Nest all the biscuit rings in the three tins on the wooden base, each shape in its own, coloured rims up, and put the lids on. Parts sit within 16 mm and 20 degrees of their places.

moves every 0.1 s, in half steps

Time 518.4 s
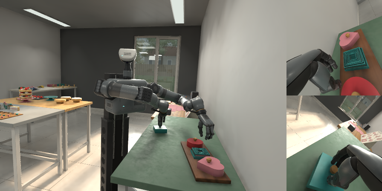C507 R543605591499600500512500599033t516522623i526571625m506571625r487540567e504530492 L601592499501600500460500592032t517478623i526429624m506429625r487460566e585550611

hold
Rt500505500i500495500m500495500 L515496512
Rt500510500i499490500 L531494524
Rt500507500i500495500m500495500 L553494539
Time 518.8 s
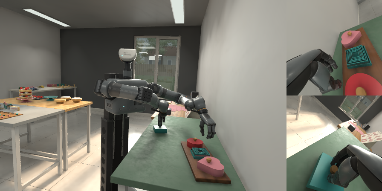C507 R543604591499600500512500599022t516528623i525565625m506567625r487540567e504530492 L606591502501600500460500592032t517478623i526429624m506429625r487460566e585549613

Ri500495500m500495500 L568496551
Ri500499500m500498500 L577498559
Rt501506499i500496499m500497499r500500499 L573500556
Rt502514496i499493498m500494497r500500497 L557504542
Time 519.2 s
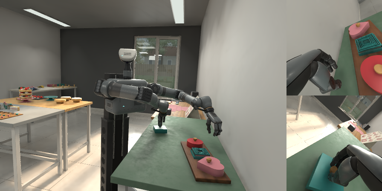C507 R543605591499600500512500599017t517530623i525563624m506565625r487540566e504530492 L622591515500600500460500592032t517478623i526429624m506429625r487460566e583541621

R500498500t502520493i499490497m500492496 L539506527
R500480500t502518494r500500497 L520504513
R500458498500502500500t502518494i499490497m500491497r500500497e501472496
R503430492500512500500t501511497i499492498m500493498r500500497e496440487 L498498500e500498500
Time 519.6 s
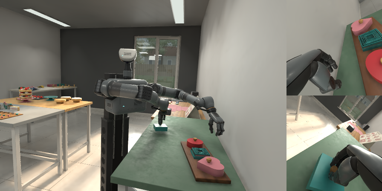C507 R544598590499600500514500599015t517532623i525562624m506564624r487540562e503527491 L626591517500600500460500592032t517478623i526429624m506429625r487460566e583540623

R506408483500524500500r500500497e489430476 Le500498500
R518414452498534500500t502513496r500500497e477438459
R533438420498540500500t502514496m500493497e465450443
R542468399500544500500r500501497e458466436
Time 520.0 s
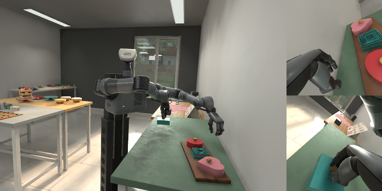C507 R549582578500600500540500592015t516531623i525562625m506564624r487541559e499513482 L625591517500600500460500592032t517478623i526429624m506429625r487460566e583540623

R545490389500546502500e456480438
R545500387500546502500t502513496e457486446
R545500387500544500500t502512497i499493498m500494498r500501499
R545500387498544500500
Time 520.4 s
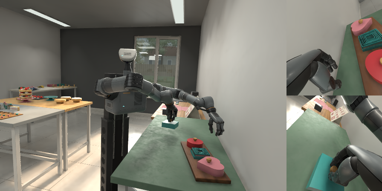C507 R559581553499600501568500573015t517531623i525562625m506564624r487542557e489510470 L625591517500600500460500592032t517478623i526429624m506429625r487460566e583540623

R545502387498546500500t501512497 L500500502
R545502387498546500500t501511497i500494498r500501500e468502469
R547500387500544500500m500495498e469498474
R547500385498544500500t501510497e476500481
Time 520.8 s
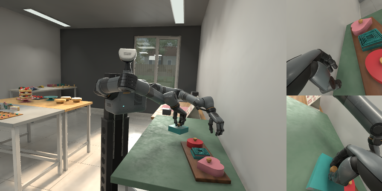C507 R569582528499600501589501545015t516531623i525562625m506564624r486543557e481510462 L625591517501600500460500592032t517478623i526429624m506429625r487460566e582539623

R545500387498546500500i500495498e480506483 L498500498
R545500387498546500500e482504485
R545502385498544500500e489508490
R545500387498544500500t502512497i500494499m500494498e497510496
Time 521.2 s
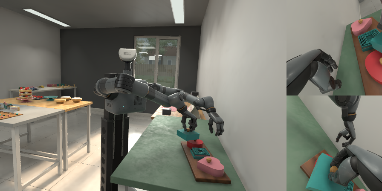C507 R579582503499600500599501512016t516531623i525562624m506564624r486543557e478512459 L625592517501600500460500592032t517478623i526429624m506429625r487460566e582540623

R547500387498546500500t502513496i499493498e502508500
R547504387498546500500t502514496i499492498m500493497e509510505
R542514397498542500500e515518508
R530530427500530500500t501512497e515524508
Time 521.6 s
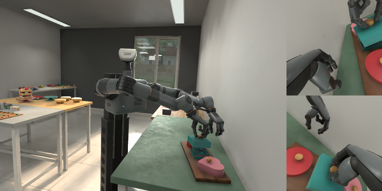C507 R588584479498600501598502480015t516531623i525562625m506564624r486543557e480514460 L625591517501600500460500592032t517478623i526429624m506429625r487460566e582540623

R515538460500518498500i499493498m500494498e513526506
R506526485498508498500
Rt502511497i500494498 L500498502
Ri500495498m500495498 L500498502
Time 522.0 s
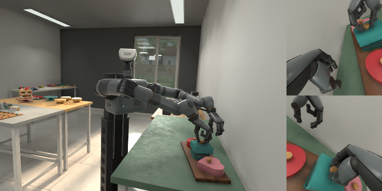C507 R590589476499600500597501474015t516531623i525561625m506564624r486543557e481518461 L625591517501600500460500592032t517478623i526429624m506429625r487460566e582540623

Rt502510497
hold
hold
Rt501512497i500494499m500494498
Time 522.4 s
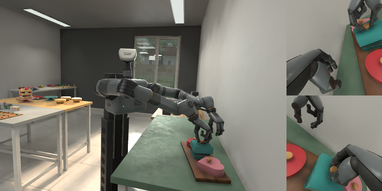C507 R590589476499600500597501474016t517531623i525562624m506564624r486543557e481518461 L625591517500600500460500592032t517478623i526429624m506429625r487460566e582539623

Rt501513496i499493498 L498500498
hold
hold
Rt502511497i500494498
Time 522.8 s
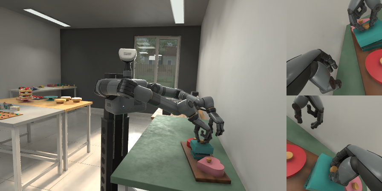C507 R590589476499600500597501475015t516531623i525562625m506564625r486543557e481518461 L625592517500600500460500592032t517478623i526429624m506429625r487460566e583540622

hold
R500502502500504500500
R501506504500510498500
R501510506500510498500
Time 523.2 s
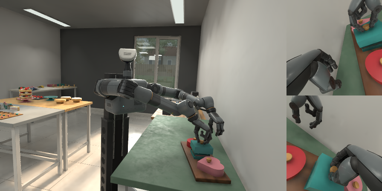C507 R590590476500600500595500470015t516531623i525562625m506564625r486543557e481519461 L625592517500600500460500592032t517478623i526429624m506429625r487460566e583540622

R499508504
R500512500
R498522500
R498530500
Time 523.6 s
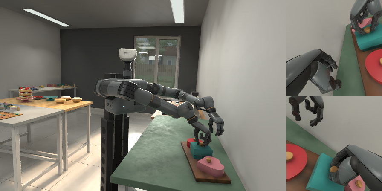C507 R590594477500600501595500469015t516531623i525562625m506564625r486543557e482521461 L625592517500600500460500592032t517478623i526429624m506429625r487460566e583540623

R500532500
R500528500
R498520502
R498510500
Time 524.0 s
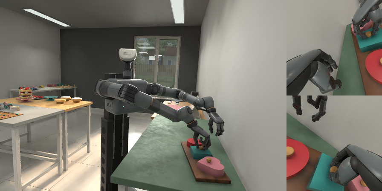C507 R590599477500600500595500469015t516531623i525561624m506564625r486543557e482525461 L625592517500600500460500592032t517478623i526429624m506429625r487460566e583540623

hold
hold
hold
R500504500500502500500t501506498i500497499m500497499
Rt500501500i500501500m500500501
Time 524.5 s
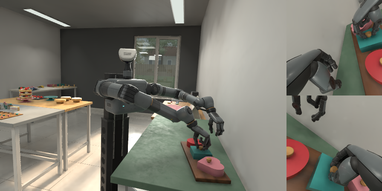C507 R590599477500600500595500468016t516530623i525562624m506564625r486543557e482525461 L625591517501600500460500592032t517478623i526429624m506429625r487460566e583540623

Rt500499500m500501500
R500500500t500499500i500502500m500502500
R500484500t500498500i500502500m500502499e500482500
R498460500t500498500i500503500m500503500
R492430499t500492500i501509500m500508500r500499504
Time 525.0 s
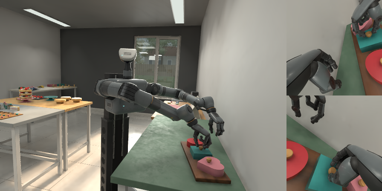C507 R590595477500600500595500468021t516528623i525565624m506567624r486543557e482522461 L625592517500600500460500592032t517478623i526429624m506429625r487460566e583540622

R480412499500500502500t501487500i501514500m500513500r500499505
R446418497t501485500i501516500m500514500r500499505e451438473
R410442494r500499505
R390470493t500494500r500499504
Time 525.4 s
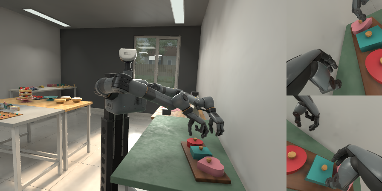C507 R579579476500600500595500468052t517513623i527581625m506582625r487542563e471510455 L626592517500600500460500592032t517478623i526429624m506429625r487460566e583540623

R386490493r500499504
R406504496
R434508497501500504500
R468506500
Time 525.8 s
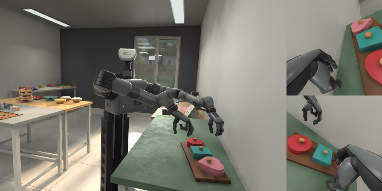C507 R559578475500600500595500468056t517511623i527583624m506583625r487541566e454509448 L625591517501600500460500592032t517478623i526429624m506429625r487460566e583540622

R492504501 L502502502
L502500502
hold
hold
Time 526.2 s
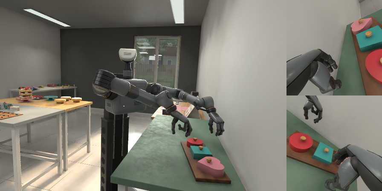C507 R558579475499600500595501468056t517510623i527583624m506583625r487541566e453508448 L625591517500600500460500592032t517478623i526429624m506429625r487460566e582540623

hold
R498500500 L498500498
R498500498
hold
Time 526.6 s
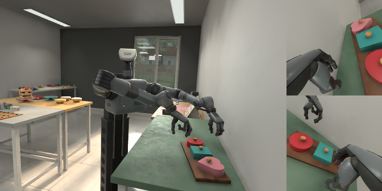C507 R558579475499600500595501468056t517510623i527583624m506583625r487541567e453508448 L625592517500600500460500592032t517478623i526429624m506429625r487460566e583540622

hold
hold
hold
hold
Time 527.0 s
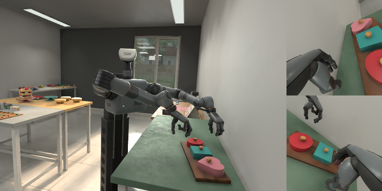C507 R557579475499600500595501468056t517510623i527583624m506583625r487541567e453508448 L625591517500600500460500592032t517478623i526429624m506429625r487460566e583540622

hold
hold
hold
